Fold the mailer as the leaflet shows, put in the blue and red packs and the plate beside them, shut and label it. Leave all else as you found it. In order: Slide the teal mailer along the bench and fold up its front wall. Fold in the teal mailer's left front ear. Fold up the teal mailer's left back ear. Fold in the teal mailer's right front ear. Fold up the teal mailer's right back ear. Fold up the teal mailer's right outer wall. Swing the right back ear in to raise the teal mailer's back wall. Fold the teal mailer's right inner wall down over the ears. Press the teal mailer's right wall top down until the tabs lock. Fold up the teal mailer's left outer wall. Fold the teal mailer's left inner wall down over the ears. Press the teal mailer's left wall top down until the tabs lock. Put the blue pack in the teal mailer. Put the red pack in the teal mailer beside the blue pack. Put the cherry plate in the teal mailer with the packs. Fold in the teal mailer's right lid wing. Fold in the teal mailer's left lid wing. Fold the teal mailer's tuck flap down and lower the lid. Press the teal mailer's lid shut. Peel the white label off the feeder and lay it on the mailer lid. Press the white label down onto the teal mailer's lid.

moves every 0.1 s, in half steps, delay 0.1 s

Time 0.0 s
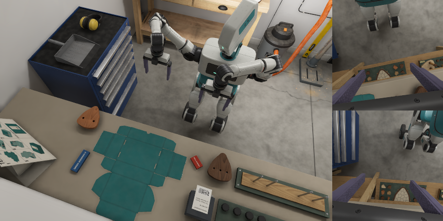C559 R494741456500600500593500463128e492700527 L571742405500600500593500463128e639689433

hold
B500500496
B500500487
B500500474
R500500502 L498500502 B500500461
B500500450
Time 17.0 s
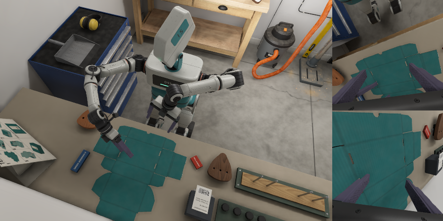C559 R456773343549577460557436448092e403727443 L500746374471596494581521445112e590688404

R524518493500500500460 L588568501493514521460e640596491
R524520493500500500460 L582574510494508517460e622600505
R518526494500500500467 L562584526493502511460e596592511
R513534495 L537588543490494506469e563564518
R507546497 L496578563490484498500
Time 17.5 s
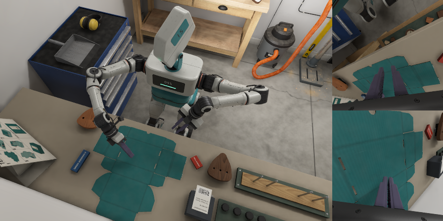C559 R462779341549577460558437448000e405728440 L522766377452587491569531434011e626714402

R502554500 L463562574492476488500
R496540499 L445548572495470478500e378400468
R498522502 L442538567493466476500e334408456
R503522513 L455534553494460472500e316428469
R511522531502500500500 L471528537495456468500e322440499
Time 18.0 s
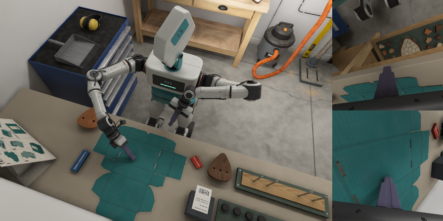C559 R463787341550576459557435449000e404732439 L513782395468591473585516450000e605699398

R518522545 L487516522497470477500
R521522552
R523522550 L502502500500498500500
R523522550e492486517
R523522550
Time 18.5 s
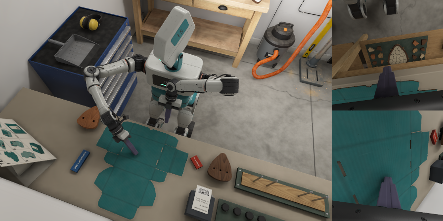C559 R467787349550575456556434450000e400730446 L509786400490593466595500470000e579690398

R523522550
R518522539 L500500498
hold
hold
hold
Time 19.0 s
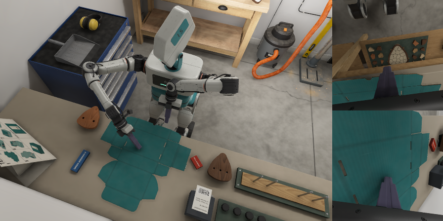C559 R471787357550575456556434450000e398728450 L509786400489593466595500470000e580690398

R504530509 L507500489500506500500
R504538509 L511504478500510500500
L505534470
R504538511 L493560468502502500500
L488544471
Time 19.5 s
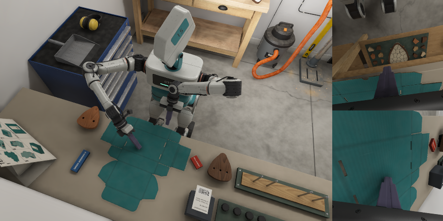C559 R471787357550575456556433451000e398728450 L511788397488593466594500465000e582693395

L491510475
L493482484
L495464485e515490514
L491452475502500498500
L487446468509500496500
